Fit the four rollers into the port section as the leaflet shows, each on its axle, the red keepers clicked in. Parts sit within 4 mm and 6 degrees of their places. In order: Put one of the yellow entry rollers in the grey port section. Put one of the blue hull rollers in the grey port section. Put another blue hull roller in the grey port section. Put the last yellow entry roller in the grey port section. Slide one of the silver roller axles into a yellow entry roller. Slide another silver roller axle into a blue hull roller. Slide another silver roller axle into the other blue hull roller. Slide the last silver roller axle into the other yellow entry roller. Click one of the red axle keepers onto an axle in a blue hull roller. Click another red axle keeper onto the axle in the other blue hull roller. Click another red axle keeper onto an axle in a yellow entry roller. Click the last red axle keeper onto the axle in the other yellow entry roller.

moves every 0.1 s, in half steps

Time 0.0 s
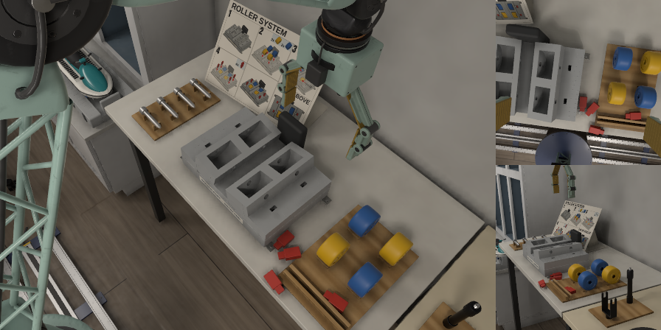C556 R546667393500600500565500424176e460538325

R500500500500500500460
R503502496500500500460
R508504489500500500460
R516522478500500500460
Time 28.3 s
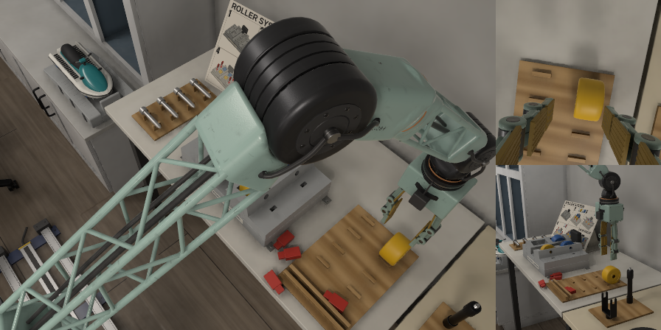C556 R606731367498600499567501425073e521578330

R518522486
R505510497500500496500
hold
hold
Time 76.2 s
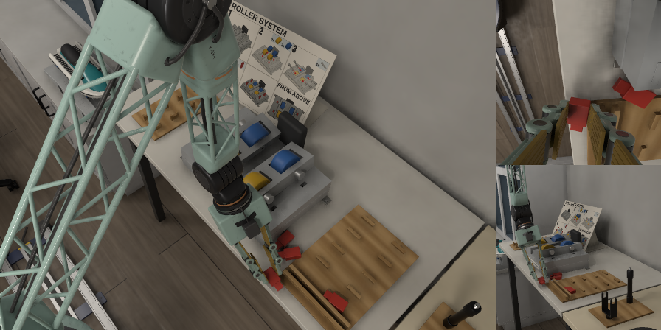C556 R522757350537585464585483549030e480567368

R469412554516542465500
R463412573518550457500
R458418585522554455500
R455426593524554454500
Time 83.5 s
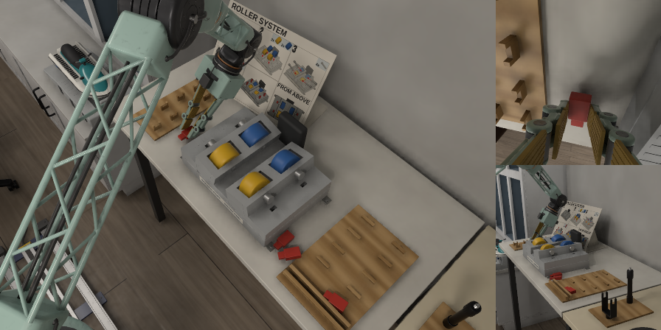C556 R464760469450582472563512423030e469611414

R500516500
R499508498500500500500
hold
hold
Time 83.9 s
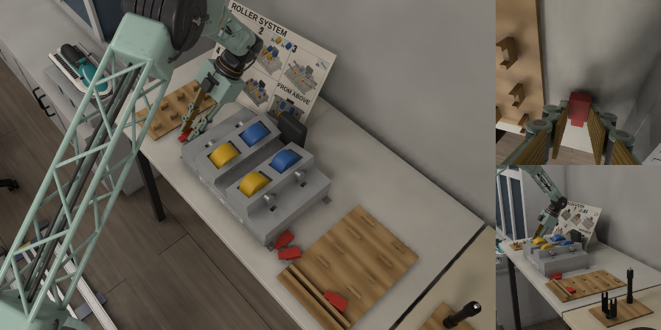C556 R464762469450582473563514423030e470612414

hold
R500500500500500500514
hold
hold
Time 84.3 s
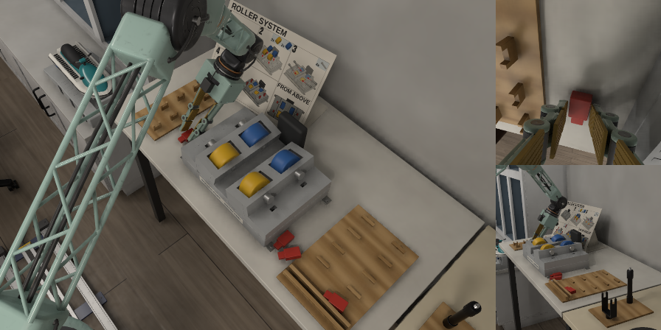C556 R464762469450582473563514423040e470612414

hold
hold
hold
R503492501
R506484504
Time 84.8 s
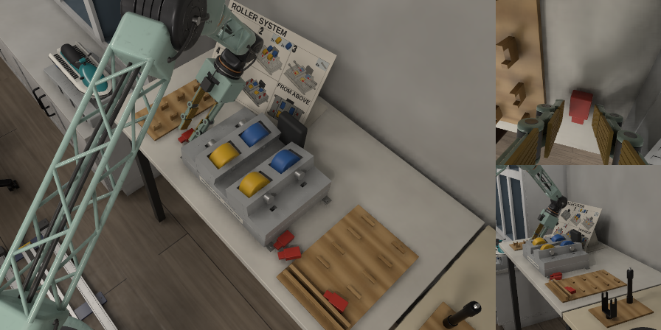C556 R464762469450582473563514423044e470611414

R514470511494500496500
R520464517488500495503
R523468522486500491500
R523480522485500492500
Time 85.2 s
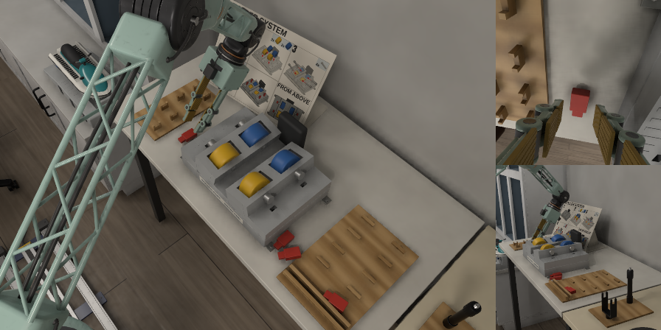C556 R469754473454582468563505422047e469612415

R514492518488500495500
R505502509494498496500
hold
hold
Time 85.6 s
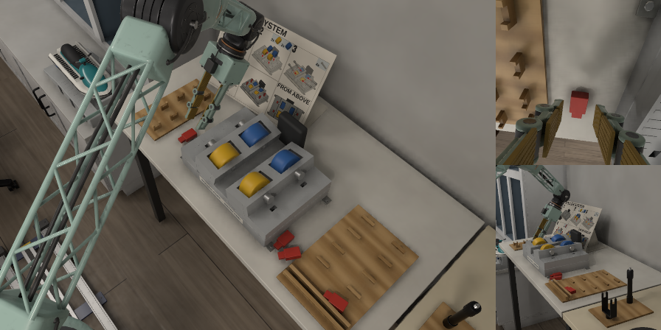C556 R470754475456582464564500423047e468616418

hold
R500500500
R500502500
R496506497
R493514495
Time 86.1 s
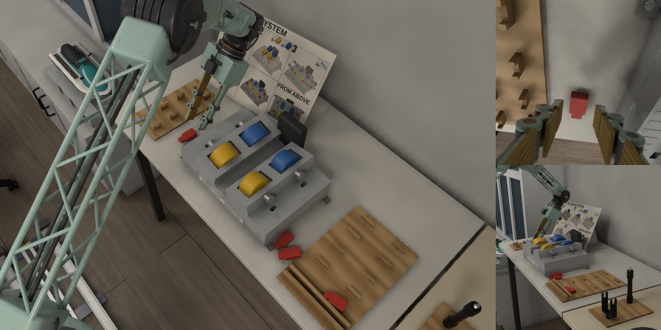C556 R470755475456582464564500423047e468617418

R486526489
R481534485
R482530487
R487522489
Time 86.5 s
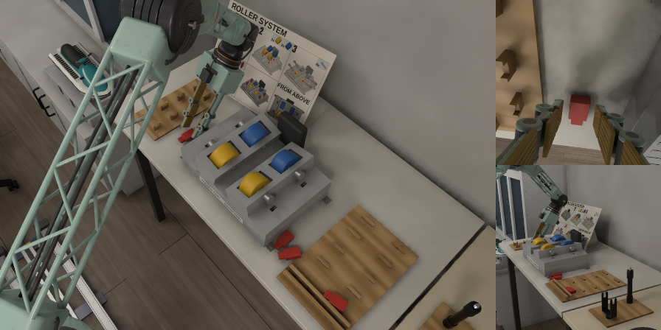C556 R466761472455582463564500423047e467618419

R492514493
R495510496
hold
hold
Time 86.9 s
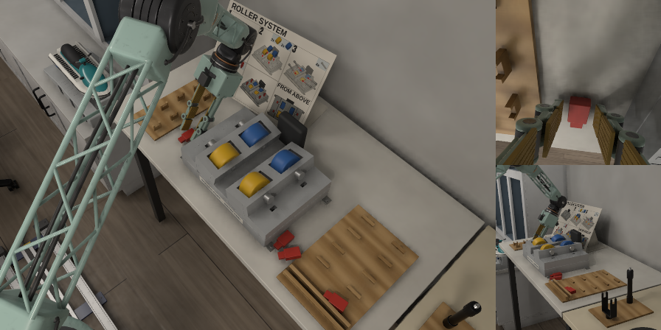C556 R465763471456582464564500423047e467618419

R500500500500500500472
hold
hold
hold
hold
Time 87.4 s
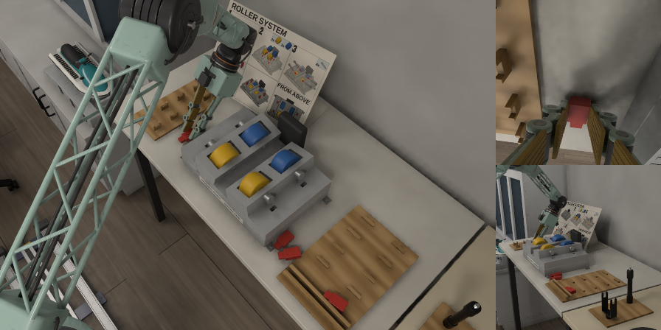C556 R465763471456582464564500423029e467618419

hold
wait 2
R502490504
R505478504496502497500
R509462504488508486500
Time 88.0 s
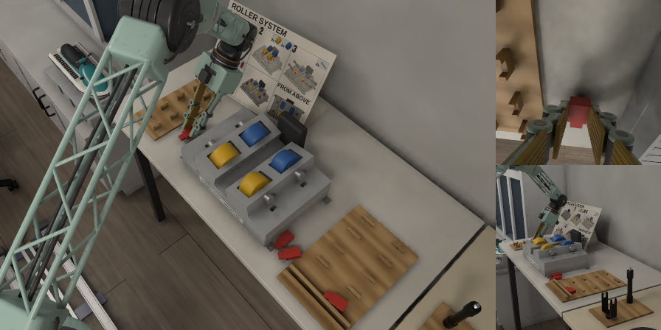C556 R466760471457582463562497422029e467617418

R513454504477516473500
R518448504467522458500
R521448502462528448500
R525448501462530439500
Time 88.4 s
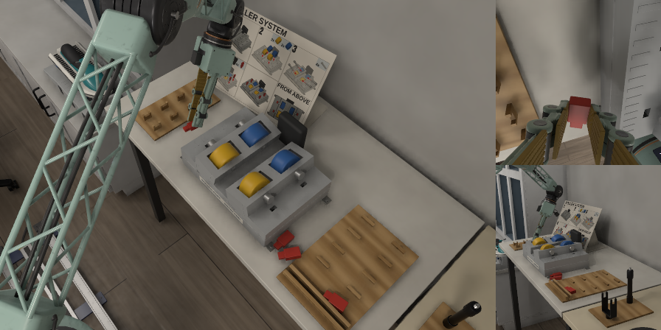C556 R470749472474583451539463416029e460614420

R532452501466530434500
R538456500472530433500
R542458499476530431500
R544462498483528428500
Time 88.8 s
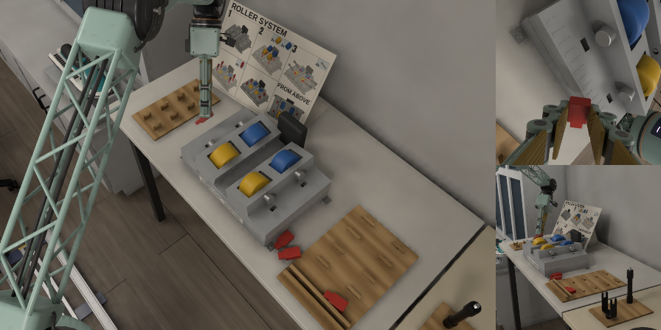C556 R479739472500580439492440421029e450615423

R546468497489526427500
R547472496496526426500
R552476496499524424500
R553484493505522423500
